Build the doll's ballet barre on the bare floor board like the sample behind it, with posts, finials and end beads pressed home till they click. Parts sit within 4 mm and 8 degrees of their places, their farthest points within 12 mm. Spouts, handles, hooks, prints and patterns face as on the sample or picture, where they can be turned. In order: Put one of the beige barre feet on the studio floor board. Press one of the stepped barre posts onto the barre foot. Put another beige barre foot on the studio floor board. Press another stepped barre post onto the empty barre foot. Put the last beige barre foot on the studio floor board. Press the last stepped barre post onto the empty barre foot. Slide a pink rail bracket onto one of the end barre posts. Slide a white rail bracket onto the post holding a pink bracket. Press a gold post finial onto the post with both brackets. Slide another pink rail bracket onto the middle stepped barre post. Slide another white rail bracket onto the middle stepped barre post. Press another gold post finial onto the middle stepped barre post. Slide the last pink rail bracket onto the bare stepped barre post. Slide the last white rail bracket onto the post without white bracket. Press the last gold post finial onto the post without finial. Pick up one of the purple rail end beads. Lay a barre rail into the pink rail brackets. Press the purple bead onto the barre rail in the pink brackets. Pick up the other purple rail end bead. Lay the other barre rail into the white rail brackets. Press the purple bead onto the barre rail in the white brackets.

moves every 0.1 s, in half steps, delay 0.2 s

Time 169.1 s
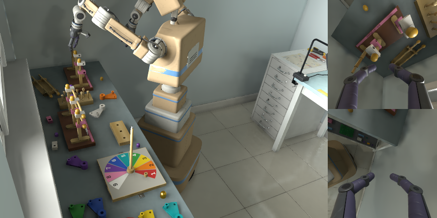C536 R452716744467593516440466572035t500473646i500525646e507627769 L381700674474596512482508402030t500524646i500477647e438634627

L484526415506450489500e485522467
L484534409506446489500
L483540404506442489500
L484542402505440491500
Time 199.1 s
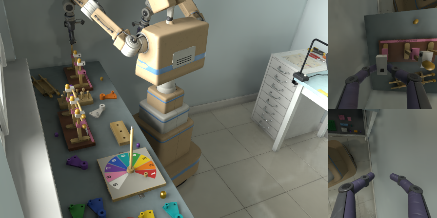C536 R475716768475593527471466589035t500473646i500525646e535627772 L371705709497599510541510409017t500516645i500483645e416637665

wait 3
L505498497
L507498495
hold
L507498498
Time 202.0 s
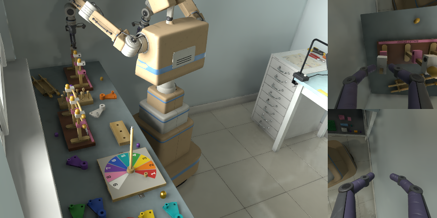C536 R475716768475593527471466589035t500473646i500525646e535627772 L373710708497600509540509409030t500523645i500477646e413639662

L553480486494552508500
L556504479490574510500
L557522477486588511500
L556534479484592510500
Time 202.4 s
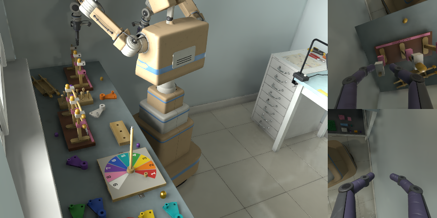C536 R475716768475593527471466589035t500473646i500525646e535627772 L384705706494600505504506400032t500524646i500476646e415630654

L555538480482592509500e505490494
L556542481481594508500
L556542481481594505500e498506506
L553542479479592504500e496512512
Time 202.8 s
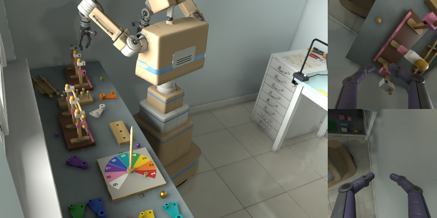C536 R475716768475593527471466589035t500473646i500525646e535627772 L393713702488599500447494416032t500524646i500476646e415629651

L553542479477590502500
L552540480476590501500
L552542480476590498500e499516530
L553542479476590498500e496522530
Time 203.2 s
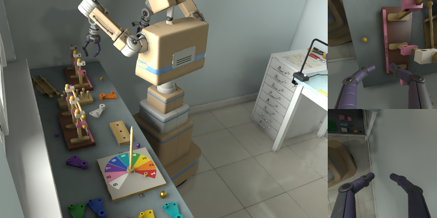C536 R475716768475593527471466589035t500473646i500525646e535627772 L404722698483598494406482471032t500524646i500476646e415629652

L554542482474590497500e506518541
L552544480473588496500e512516549
L550546479471586494500e514518553
L544548481474576494500e512526551
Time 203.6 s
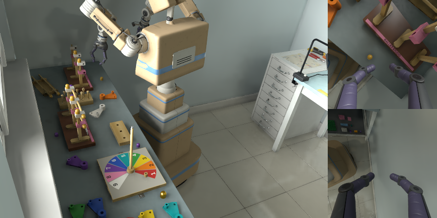C536 R475716768475593527471466589035t500473646i500525646e535627772 L415732693478597488409484539032t500524646i500476646e416632659

L534546484479560494500e510528544
L520540488488538496500e505528532
L511532493494518498500e493532518
L504518495497506500500e491526508
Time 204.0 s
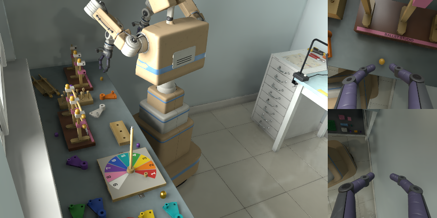C536 R475716768475593527471466589035t500473646i500525646e535627772 L423743689474595483442499581032t500524646i500476646e419638671

L501504498500502500500
hold
hold
hold
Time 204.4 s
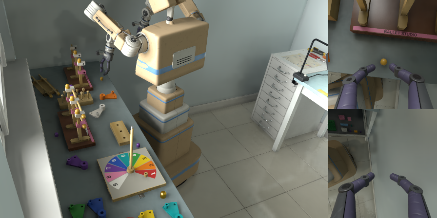C536 R475716768475593527471466589035t500473646i500525646e535627772 L423746689474595483444500583032t500524646i500476646e418641672

L501498498
L498506499
L494520501500498500500
L492532501
L493538499
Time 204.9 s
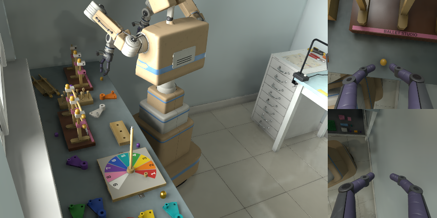C536 R475716768475593527471466589035t500473646i500525646e535627772 L423747689474595483444499583032t500524646i500476646e418642672

L496534499e489538507
L498524499e487538503
L500512497e492528501
hold
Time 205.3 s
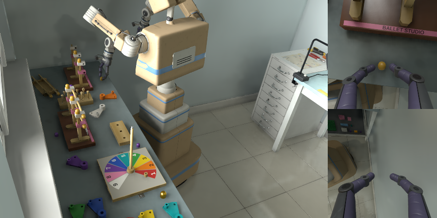C536 R475716768475593527471466589035t500473646i500525646e535627772 L421756689475595483444500583032t500524646i500476646e415650673

hold
L503498500500500500500
Lt500495500i500505500
L501498498
Lt500495500
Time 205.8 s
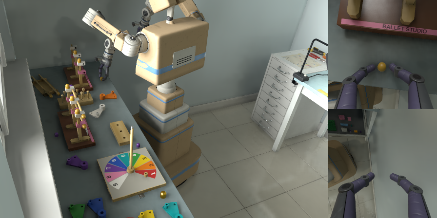C536 R475716768475593527471466589035t500473646i500525646e535627772 L421757689474595483444500583030t500523646i500476646e415652673

Lt500496500i500505500
Lt500499500i500501500
Lt500493497i500511496
Lt500484493i500523490
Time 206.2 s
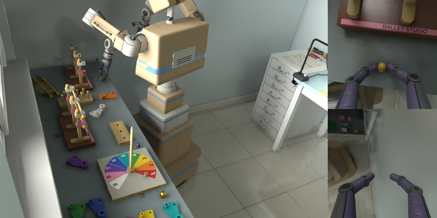C536 R475716768475593527471466589035t500473646i500525646e535626772 L421757689474595483444500583020t500518646i500481646e414652673

Lt500480491i500529486
hold
hold
Li500525488
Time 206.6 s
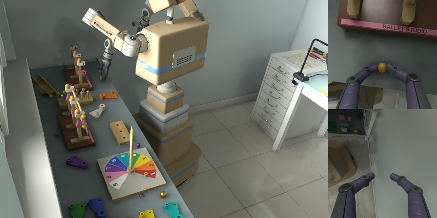C536 R475716768475593527471466589035t500473646i500525646e535626772 L421757689474595483444500583015t500515645i500484645e414652673

Lt500483493i500524489
Lt500484493
Li500523490
L503490500
L503476500t500485494i500522491
L494458501500502500500
L482440506500508500500t500486494i500521491
L467426512500514500500
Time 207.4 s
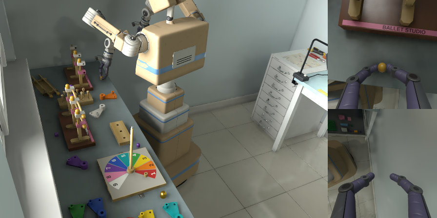C536 R475716768475593527471466589035t500473646i500525646e535626772 L421755689474595483444500583015t500515645i500484645e415650673

L453418516501520498500t500487495i500520492
L446416518500524497500i500519492
L441418519500526500500t500488495
L438418522500528500500i500518492e511458465
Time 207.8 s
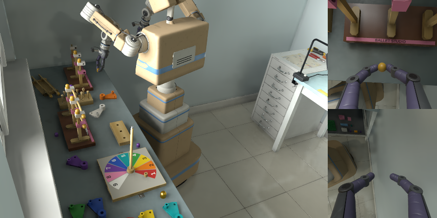C536 R475716768475593527471466589035t500473646i500525646e535626772 L414740692474595486452500588015t500515645i500484646e414640664

L438420522500528500500i500517493e514462473
L438422522500528500500t500489495
L437420521500528503500
L437422521500528503500
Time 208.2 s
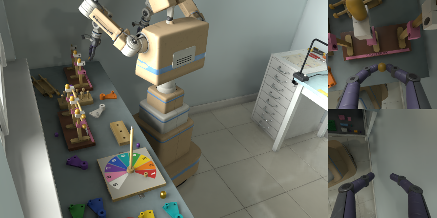C536 R475716768475593527471466589035t500473646i500525646e535627772 L400723697473596491470500596015t500516645i500484646e416631655

L437424524500528503500t500488495
L437428524500528503500i500518492
L438436522499526504500
L445456520499522504500
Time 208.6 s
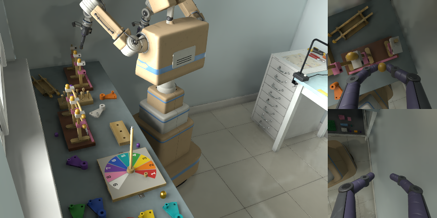C536 R475716768475593527471466589035t500473646i500525646e535627772 L384705702471596498493500600015t500516645i500484646e419625653

L456486516500516503500
L468508510500512503500t500487495i500519492
L483524505e484526510
L496524502
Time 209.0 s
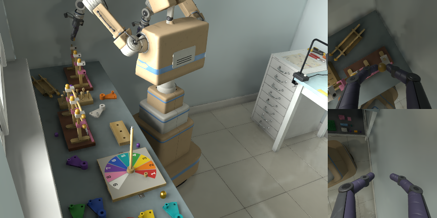C536 R475716768475593527471466589035t500473646i500525646e535627772 L374698706470595502507500600015t500516645i500484646e421625656

L502512501
L503500500
hold
hold
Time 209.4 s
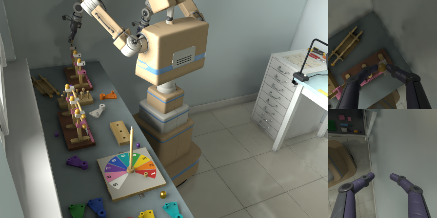C536 R475716768475593527471466589035t500473646i500525646e535627772 L371703707469595503509500600015t500516645i500484646e418628657

Lt500488495i500518493
hold
L503496500
hold
L503496500
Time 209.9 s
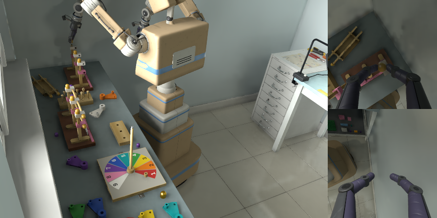C536 R475716768475593527471466589035t500473646i500525646e535627772 L371703707469595503509500600015t500516645i500484646e418628657

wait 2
L504502501
L505508504502500501500
L503506503
L502502501
hold
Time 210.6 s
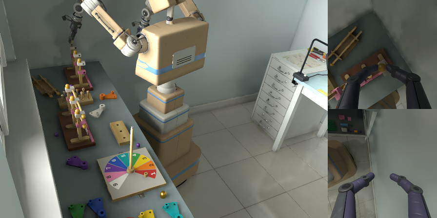C536 R475716768475593527471466589035t500473646i500525646e535627772 L371704708469595503509500600015t500516645i500484646e418629657

L504496501
hold
hold
L504502498503502500500
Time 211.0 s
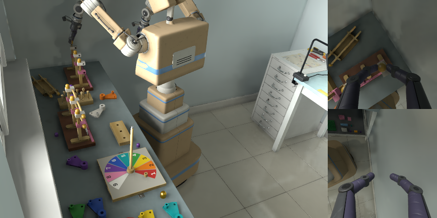C536 R475716768475593527471466589035t500473646i500525646e535627772 L371705708469595503509499600015t500516645i500484646e418629657

L504508498
L504510498503500500500
L503512500
L503512500e489518504
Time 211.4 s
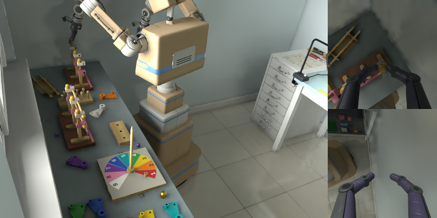C536 R475716768475593527471466589035t500473646i500525646e535627772 L371706708469595505510498599015t500516645i500484646e416630656

L504510498e487520503
L504504498
hold
hold
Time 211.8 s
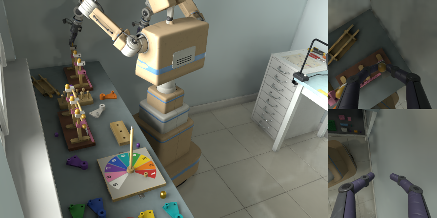C536 R475716768475593527471466589035t500473646i500525646e535627772 L371709708469595505510497600015t500516645i500484646e414632655

Lt500494498i500509497
Lt500501500i500501500
Lt500502500i500498500
Lt500504500i500496500
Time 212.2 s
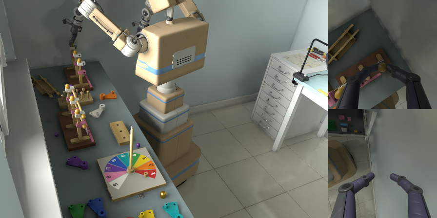C536 R475716768475593527471466589035t500473646i500525646e535627772 L371709708469595505510497599017t500516646i500484646e415632655

Li500496500
hold
Lt500502500i500498500
Lt500502500i500498500
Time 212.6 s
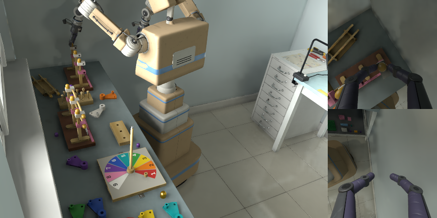C536 R475716768475593527471466589035t500473646i500525646e535627772 L371709708469595505510497599024t500520646i500480646e415632655

Lt500502500
L503496500
L503492500t500501500
L505484497
L505476497
L504474498
L503476500t500496500i500504500
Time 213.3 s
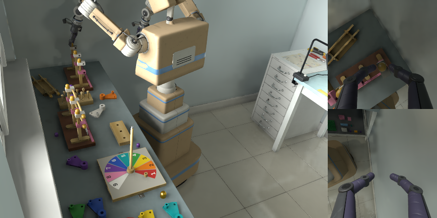C536 R475716768475593527471466589035t500473646i500525646e535627772 L371708708469595505510498599029t500523646i500478646e415632655

L503482500
L504488498
Lt500496500i500504500
Lt500496500i500504500
